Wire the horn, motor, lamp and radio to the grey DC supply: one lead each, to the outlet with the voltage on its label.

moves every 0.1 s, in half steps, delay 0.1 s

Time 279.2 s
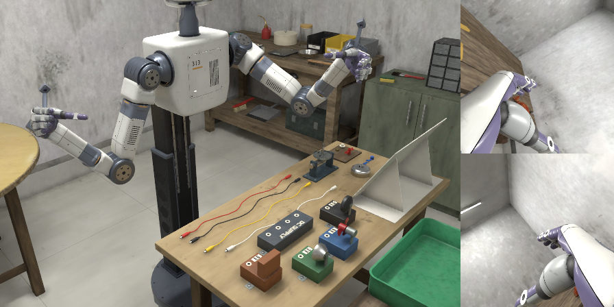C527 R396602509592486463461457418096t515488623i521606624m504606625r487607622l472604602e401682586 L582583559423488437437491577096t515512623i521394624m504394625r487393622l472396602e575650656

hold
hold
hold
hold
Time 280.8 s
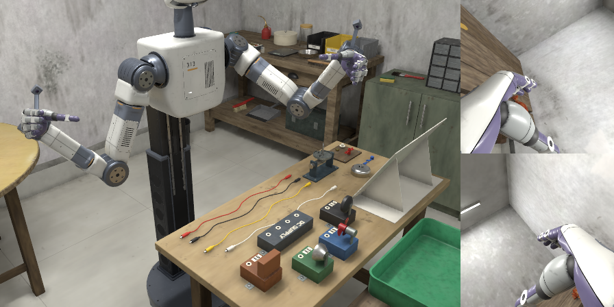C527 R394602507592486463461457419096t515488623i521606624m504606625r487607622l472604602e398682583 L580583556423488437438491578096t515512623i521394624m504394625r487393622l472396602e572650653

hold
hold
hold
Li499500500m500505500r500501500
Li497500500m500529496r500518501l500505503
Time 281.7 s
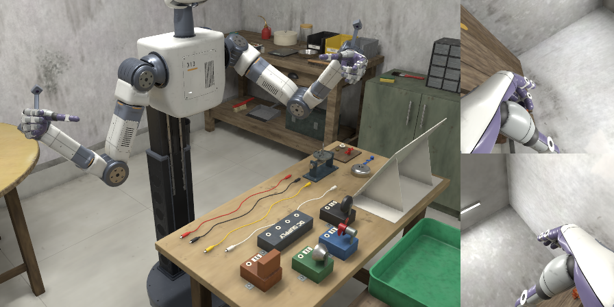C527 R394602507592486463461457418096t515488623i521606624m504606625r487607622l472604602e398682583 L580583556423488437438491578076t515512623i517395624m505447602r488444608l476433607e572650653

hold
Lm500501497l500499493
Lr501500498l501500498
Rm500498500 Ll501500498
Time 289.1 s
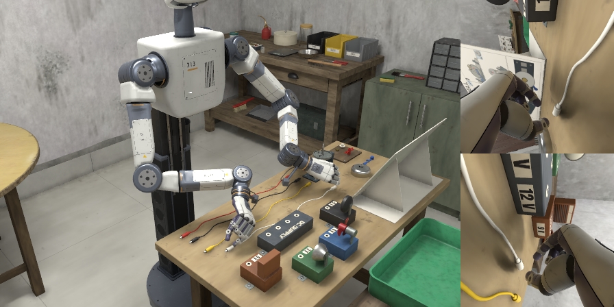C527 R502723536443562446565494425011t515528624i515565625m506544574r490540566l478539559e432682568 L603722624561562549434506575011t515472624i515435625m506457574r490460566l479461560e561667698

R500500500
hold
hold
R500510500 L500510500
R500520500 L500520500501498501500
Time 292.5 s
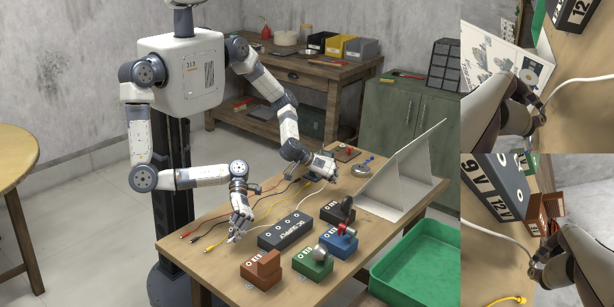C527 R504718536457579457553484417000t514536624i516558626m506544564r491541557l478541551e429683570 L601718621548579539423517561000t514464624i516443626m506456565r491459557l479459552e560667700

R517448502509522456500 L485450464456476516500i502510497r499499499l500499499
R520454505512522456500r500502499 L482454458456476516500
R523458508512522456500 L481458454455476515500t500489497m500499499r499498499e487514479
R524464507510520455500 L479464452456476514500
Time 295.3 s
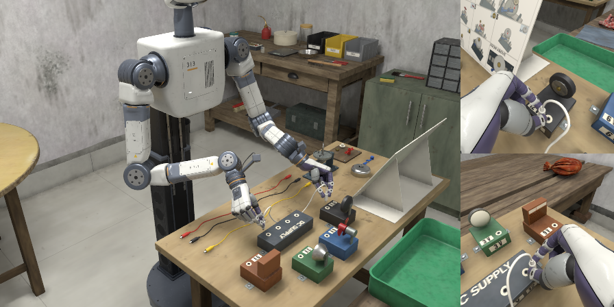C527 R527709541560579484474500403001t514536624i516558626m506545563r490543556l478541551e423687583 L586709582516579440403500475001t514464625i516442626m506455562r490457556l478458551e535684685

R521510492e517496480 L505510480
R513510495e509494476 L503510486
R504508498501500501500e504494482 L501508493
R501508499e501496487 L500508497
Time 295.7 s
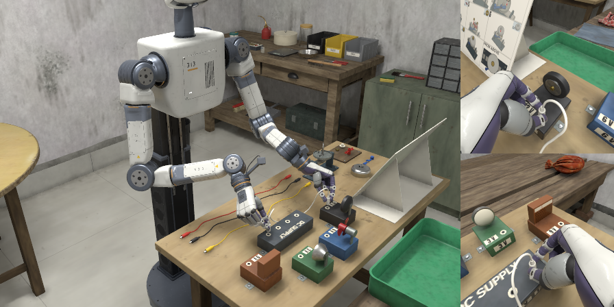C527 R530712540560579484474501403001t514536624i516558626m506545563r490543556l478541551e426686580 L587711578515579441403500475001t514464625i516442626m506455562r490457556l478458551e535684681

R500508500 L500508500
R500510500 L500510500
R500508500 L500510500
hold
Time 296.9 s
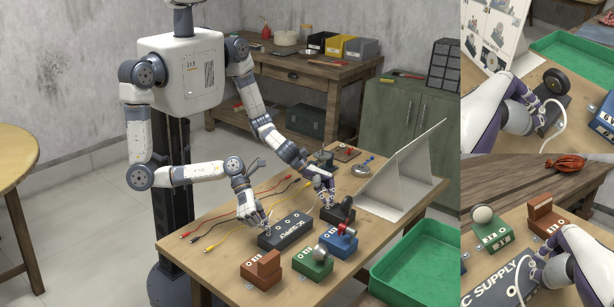C527 R530713540560579484474500403000t514536624i516556625m506545563r490543556l478541551e426686579 L587713578516579441403501475000t513464624i516443626m506455562r490457556l478458551e534684681

R501512499496500502500 L501512499501500496500t504475489
R501514499496500501500 L501514499
R501516499496500501500 L503516500503500497500
R501516499497500503500 L503516500503500497500
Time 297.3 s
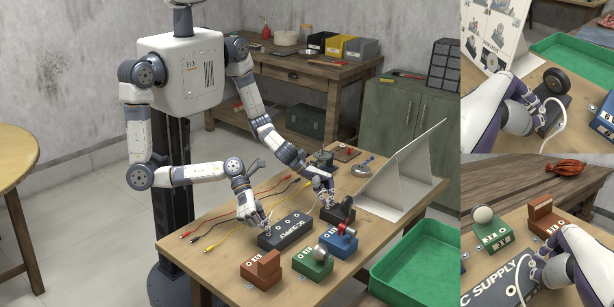C527 R530714540560578482474497403000t514536624i516556625m506545563r490543556l478541551e426686579 L587714578518579441403503475000t514464624i516443626m506455562r490457556l478458551e534684681

R501518499496500504500 L503518500503500497500
R501518499 L503518500503500497500
R501520496497502503500 L503520497503500497500
R501522496497502503500 L503522497504498496500
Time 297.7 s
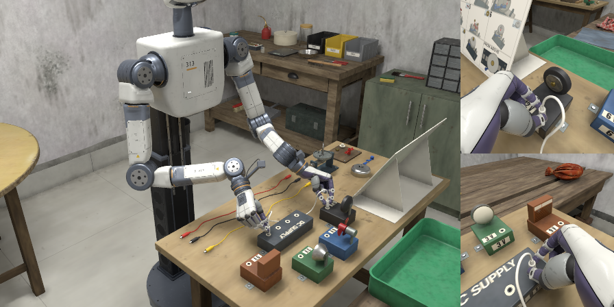C527 R530715540559578479474494404000t515536624i516556625m506545563r490543556l478541551e426686580 L587715579520578441403506475000t515463624i516443626m506455562r490457556l478458551e534684681

R503522497497500503500 L503522497
Rt500526489
R503514497500500503500
hold
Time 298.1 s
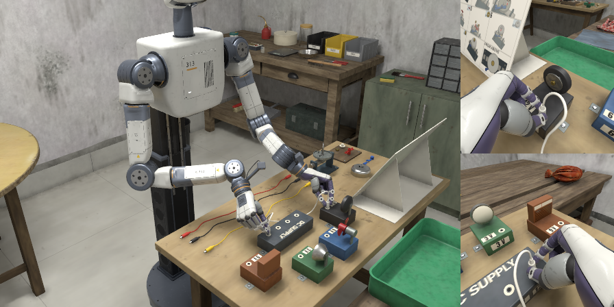C527 R530716540559578478474492404000t516536624i516556625m506545563r490543556l478541551e426686580 L587716578522579442404508475000t515463624i516443626m506455562r490457556l478458551e533685681

hold
R503510497504500501500 L504508498500500506500
R501504496508500500500 L504504498499500507500
R501500496510500498500 L504500498497500509500
R501498496508500497500 L504496498499500507500
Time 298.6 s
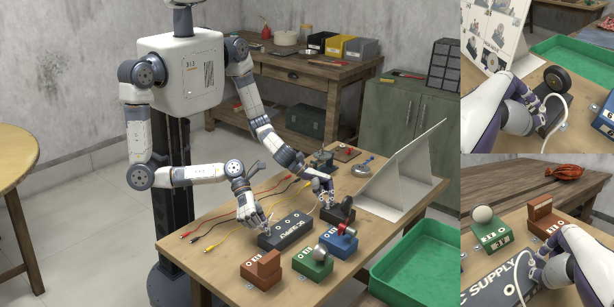C527 R530716540559578479474494404000t516536624i516556625m506545563r490543556l478541551e426686580 L587716578520579441403506475000t515463624i516443626m506455562r490457556l478458551e533685681

L503496500500500506500
R501498499
Rt500523491i504477490 L503498500t501482493i503519492
Rt501525489i505475488 Lt502480493i504521491
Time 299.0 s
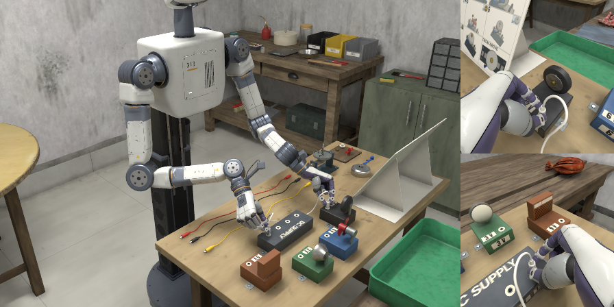C527 R530715540560578482474498403000t515536624i516556625m506545563r490543556l478541551e425686580 L587715578517579441403502475000t514463624i516443626m506455562r490457556l478458551e533685681

R501498499500500500500t500519493i503481492m500500499l500501500 Lt502477491i504523490
Rt500509497i501490496 Lt501488496i502512496
Rt501500500i501500500m500500501l500499500 Lt500499500i500499500
Rt501498500i500502500m500500501l500499500 Lt500502500i499498500
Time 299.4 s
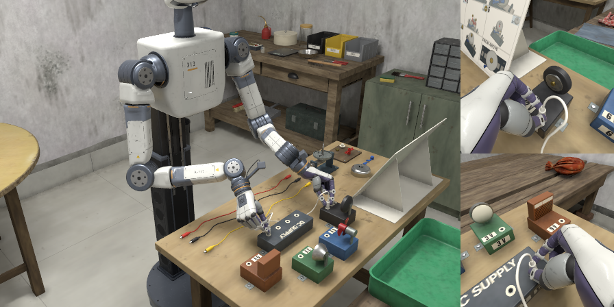C527 R530715540560578482474498403001t513535624i516557625m506545562r490543556l478542551e426686580 L587715578517579441403502475000t514464624i517443626m506455562r490457556l478458551e534685681

Rt501497500i500504500 Lt500503500i499496500
Rt501493500i499508500m500500502r500499502l501500501 Lt501507499i499492499m500500502r500501502l500501501
Ri499507500m500499505r500496504l501497503 Lt501507499m500503504r501503503l501503503
Rt501497500i499504500m500498507r500499505l501498505 Lt501504500i499496500m500502508r500502506l501502505
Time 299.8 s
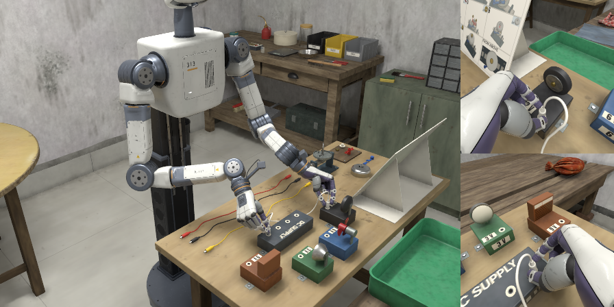C527 R530715540560578482474498403007t514531625i516561625m506545564r490543556l478541551e426686580 L588715578517579441403502475007t513469624i515439626m506455563r490458556l478459551e534684681

Rm500499506r500499503 Lt501500500i500499500m500501504r500501504l500501503
R497496500500500503500m500501503r500501504 L499496501503502500500m500500503l500500502
R494488500497496509500m500500502l500500502 L497486506507504498500m500500502r500500502l500500502
R490474502496492516500m500500502r500501503 L497472511515508495500e521492504
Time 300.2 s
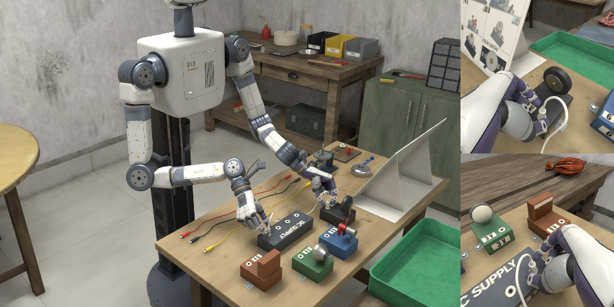C527 R530715540560578482474498403012t515528625i515565625m507544571r490541561l478539556e426686580 L587715578517579442403502475011t515472624i515434625m507457569r490460561l478461556e534684681

R483460503493488524500r500500502l500500502e501492473 L496460518524510492500m500500502r500500502l501500502e530488506
R473450505491484533500m500500502e501488465 L493448527531514491500m500500502r500500502l501500502
R466444504489480540500r500499501l501500502e501486459 L489444537538518489500m500500502r500500502
R458446501488478544500r500499501e501484456 L488446547544522489500m500500502r500500502l500500502
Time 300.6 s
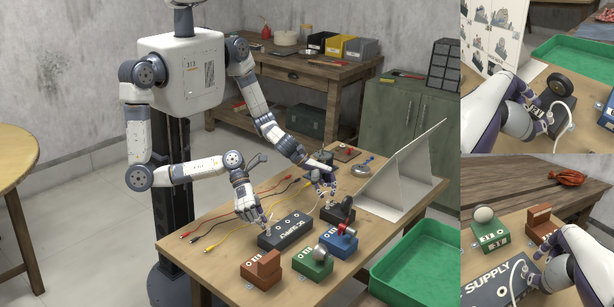C527 R527708540548586483482490402012t515528625i515565625m507544573r490541564l478539558e426685575 L587707582517586453402510482011t515472624i515434625m507457571r490460564l479461558e539682682

R453452500487478546500r500499501e496482455 L490454554546522489500l500500501
R449464498485478547500 L490464560548522488500m499499502
R448472497488478547500 L487474562546522486500
R446482495488478547500 L487482565546522486500
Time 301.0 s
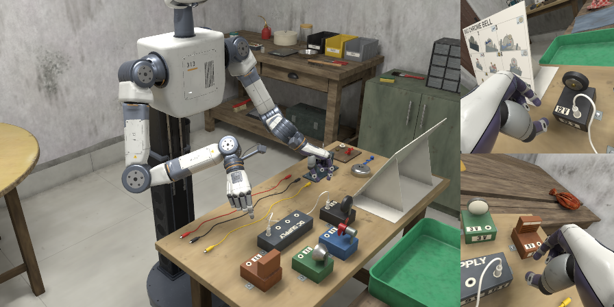C527 R516698540523595479503478402012t515528625i515565625m507543574r490540566l479539560e425681566 L584698594519596479402520502011t515472624i515434625m506457573r490460566l479461560e547679686

R445492494488476547500 L487492565546522486500
R445504494485476547500 L487502565548522488500
R445512494485476547500e474476464 L487512565546520489500
R448522494485478547500 L487522562545520488500
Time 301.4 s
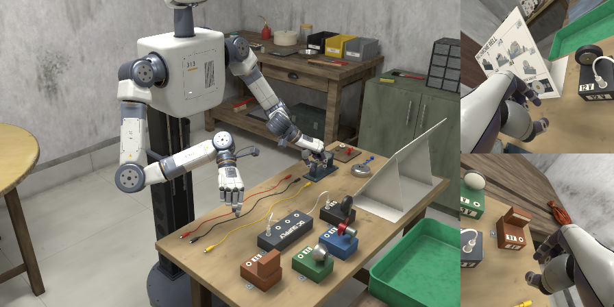C527 R504696539495596472526474407012t515528625i515565625m507543574r490540566l479539560e420677559 L582696608527596506406525525011t515472624i515434625m506457574r490460566l479461560e552674693

R450530494488478547500 L489532561545522488500e520478534
R455540495488478547500 L488540555548522488500
R460550495487478546500 L490548551548520488500
R465560496487478546500 L491560544545522488500
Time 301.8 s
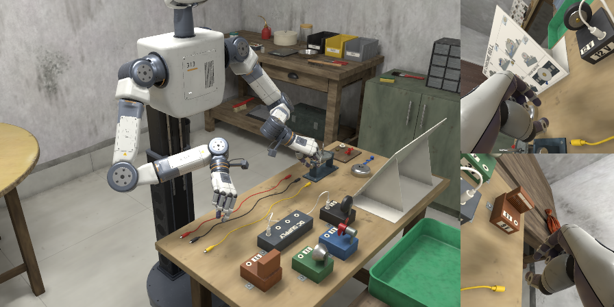C527 R493702537471587460548478415012t515528625i515565625m507543574r490540566l479539560e416673554 L580701621538587531414521546011t515472624i515434625m506457574r490460566l479461560e556671700

R470568496487478546500 L491568538545522488500
R477568498490478543500 L492570528542520488500
R487564499489482537500e511500500 L495566517537516491500
R493556499492486526500 L496558510525512494500
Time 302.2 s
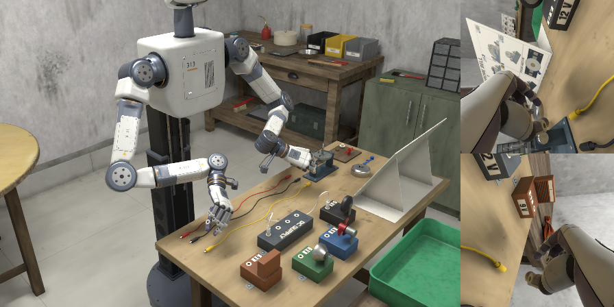C527 R486714536453570446567488426012t515528625i515565625m507543574r490540566l479539560e414673553 L578714630551570550423511563011t515472624i515434625m506457574r490460566l479461560e555670701

R497546500497492514500 L497546503514508497500
R499530501500498506500 L499530501
R499514501 L499514501
L499504501500500500500
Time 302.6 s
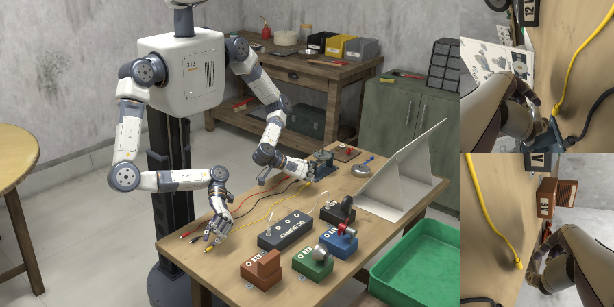C527 R485723535448561441572495431012t515528625i515565625m507543574r490540566l479539560e416674554 L578723631556562555427505569011t515472624i515434625m506457574r490460566l479461560e554672700

hold
R500500500
R500502500 L501502499
R501510501500498500500 L500510500
R501518501 L499520501500502500500
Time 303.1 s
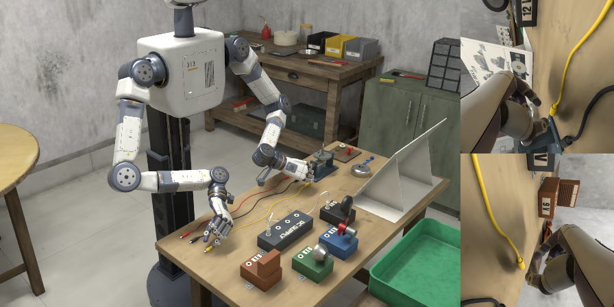C527 R485724535448561441572495431012t515528625i515565625m507543574r490540566l479539560e416674554 L578723632556562555427505569011t515472624i515434625m506457574r490460566l479461560e553672700

R500522500500498500500 L499524501e500500497
R500522500 L500524500500502500500e501500496
R500520500 L501520499
R500516500 L497516500
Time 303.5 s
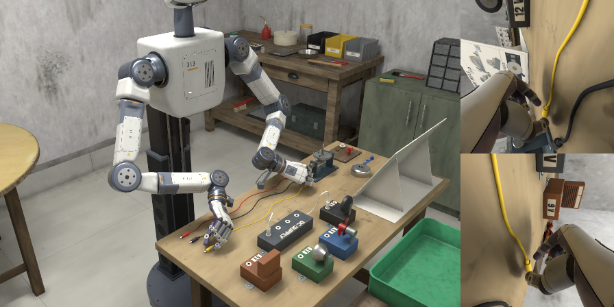C527 R485727535448561440573495432012t515528625i515565625m507543574r490540566l479539560e416674555 L578728632557561554428505569011t515472624i515434625m506457574r490460566l479461560e553672699

L499508501
Lt502501501
R500502500
Rt502500500
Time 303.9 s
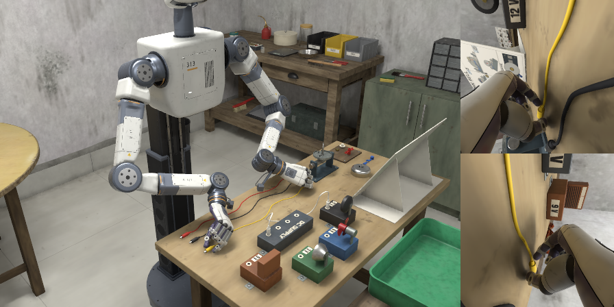C527 R485729535448561440573495432011t514528624i515565625m507543574r490540566l479539560e417675556 L578729631557562554428505570010t513470624i515434625m506457574r490460566l479461560e552673699

Lt504502501
Rt502505500i500495500 Lt503496500i500504500
Lt502496500
Rt502505500i501495500 Lt502495500i500504500
Rt502505500i501495500 Lt502495500i500505500
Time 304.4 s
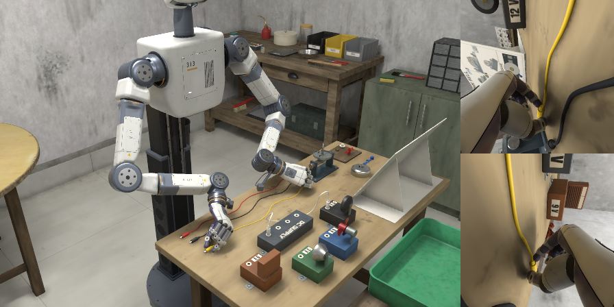C527 R485729536448561440573495432006t513531625i515561626m507544574r490540566l479539560e417675556 L578729632557562554428505569007t513469624i515437625m506457574r490460566l479461560e552673699

Rt502505500i501495500 Lt502495500
Rt501506500i500494500 Lt502495500i500506500
Rt501502499i500497499 Lt502495500i501507500
Rt502509497i501491497m500500499r500500499l500500499 Lt502500500
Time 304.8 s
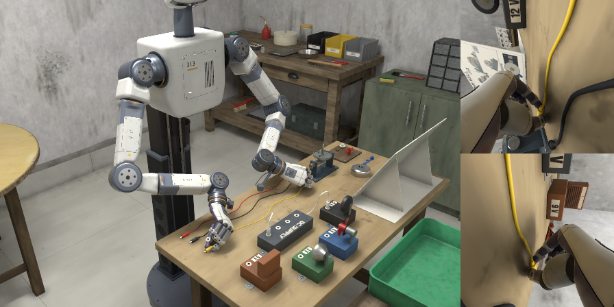C527 R485729536448561440573495432002t513534625i516558626m507544574r490540566l479539560e417675556 L578729631557562554428506570001t513465625i515440626m506457574r490460566l479461560e552673699

Rt503516494i503484493m500500497r500500497l500500497 Lt503492497i502510496m500500499r500500499l500500499
Rt503518494i503482493l501500497 Lt503484494i503517493m501500497r500500497l501500497
Rt503519493i503481492m500500497r500500497 Lt504477491i504522490
Rt503521492i504479491m500500497r500500497l501501497 Lt503479492m500500497r500500497l501499497
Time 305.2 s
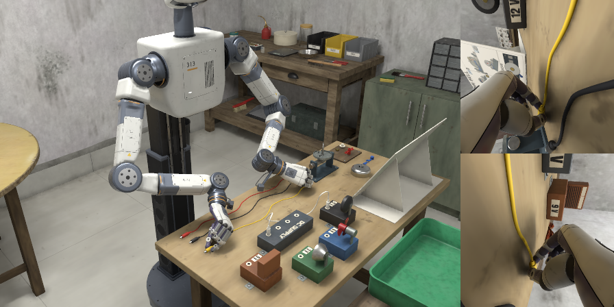C527 R485729535448561440573495432000t514536624i516557625m507544571r490540563l479539557e417675556 L578729631557562554428506570000t514463624i516442626m506456573r490460564l479461558e553673699

R500496500501500496500t503518494i503482493m500500497 L499498501499500501500t503479492m500500497r500500497l501500497
R501486499503502491500t502511497i502488496m500500497r500500497l500500498 L497492500493498504500i502522490m500500497l500500498
R501472496504506487500t502509498i501491497m500500497r500500497l500500498 L496474496485492507500m500500497r500500497l500500498
R503456494505512480500t502509497m500500497l500500498 L497452492476488508500t506483494i501519492m500500497l500500498
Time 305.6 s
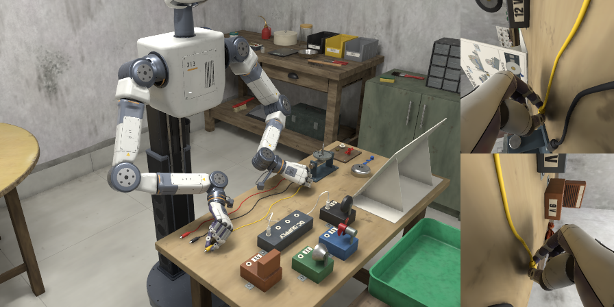C527 R485728535450564442572493431000t514535624i516557626m507544568r491540560l479540554e416674556 L578728632556564553427507568000t512462624i518442626m506456569r490460561l479461555e553673699

R503444491508516472500t502510497m500500497r499501498l500501498e481486485 L491438480469484509500t506489497i501512496m500500497r500499497l500499498
R505434486511518466500m500500497 L485430469463482512500t505491497i500510496m500500497l500499498
R509432479512520462500 L476430455459480514500m500500497
R511436474513520460500m500501498r500501499l500501499 L471436444458480512500i501510497r500499499l500499499
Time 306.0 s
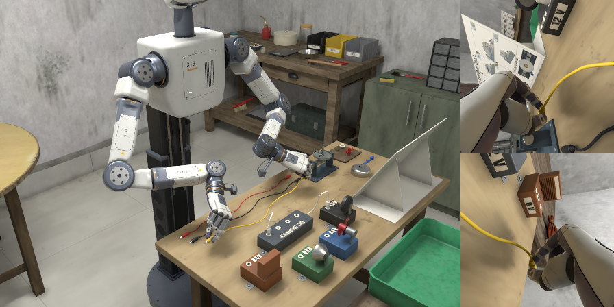C527 R486717534459577451562484423000t514535624i516557626m507544564r490541557l479540552e412672553 L575716626545579542420516557000t514464624i516442626m507456565r490459557l479460552e553672701

R514440471512522459500 L465442433459478511500t502489497m500499498e482524452
R516446469512522459500 L462448427462480511500
R519454466512522459500r500502499 L460456423462480511500r499499499l500499499
R520460461512522459500 L457462420461480512500
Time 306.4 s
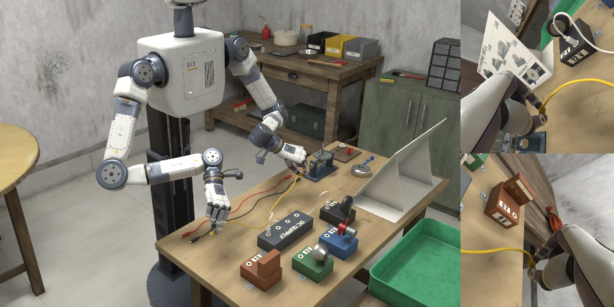C527 R490705528477590464543476413001t514535624i516557626m507545563r490542556l478541551e409670552 L567705612534591523411523539000t515464624i516442626m507455563r490458557l478459551e549676693

R520466461512520459500e494494494 L454470417462482511500
R523472461512520459500e496496496 L454476415462482511500
R525478460512522459500e496500501 L454480415462482511500
R525484460513522457500 L454486415462482511500
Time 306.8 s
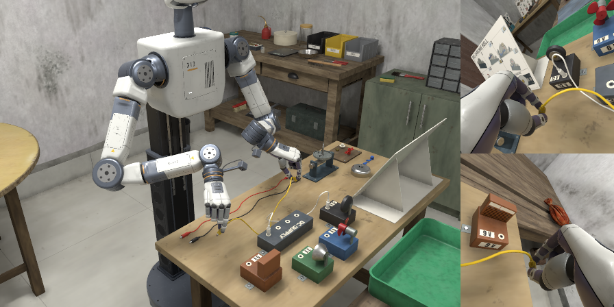C527 R495699521499597474522475406001t514535624i516557626m507545563r490543556l478541551e407669551 L558699594525597502405524520000t515464624i516442626m507455563r490458556l478458551e541682679

R523492461512522456500 L454492415461482512500t501487496i502513496r500499500e451510439
R523500464510522457500 L454498415461482512500t501489496i502512496e452508443
R522506466512522459500 L454504417461480512500t501490497i501511496e448506450
R521512467513520457500 L457510420458480512500t501489496e445506459
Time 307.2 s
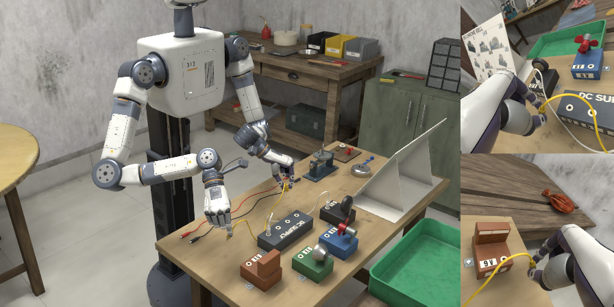C527 R501698513524595481500480402001t514535624i516557626m507545563r490543556l478541551e407671553 L549698576518596478402519502000t514464624i516442626m507455563r490457556l478458551e531684666

R518522470513520457500 L462518427456480514500i502511496e446504470
R516528474510522457500t502511496i502489496 L465528433455480512500t502486495i502513495e456504480
R515532481511522460500t502513496i503487495 L471532447458480512500t502484494i502515494e479500488
R512534487511518466500t502515495i503485494 L479536461462482511500t503482493i503517493e500498494
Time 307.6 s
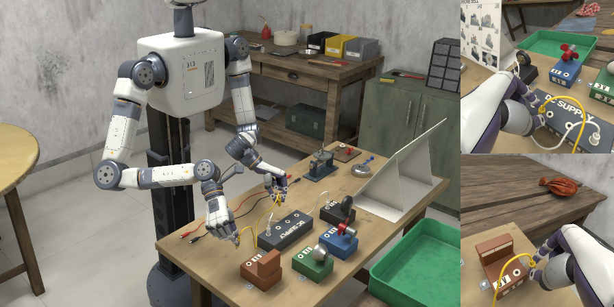C527 R506702508549586484482492402001t514535624i516557626m507545563r490543556l478541551e407674558 L541702560515587453402508483000t514464624i516442626m507455563r490457556l478458551e520685659

R508532491508512474500t502513496i502488495 L490534473472486509500t503480493i504519492e515496495
R506532494t501510497i500491497 L495534482485492505500t502483494i503517493e517496497
R506522497t502510497 L498524490t501489497i500511496e510498496
R504512498500502500500 L500514497499500501500t503491497i499510496
